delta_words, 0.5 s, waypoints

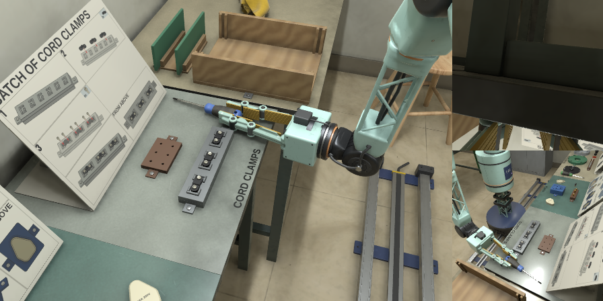R 15 706 824, -89 5 45, -45 0 -89, 32. Camera 726, 0 71 70, 100 0 0

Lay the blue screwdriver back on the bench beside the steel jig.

R right 0 tipaway 0 open 15
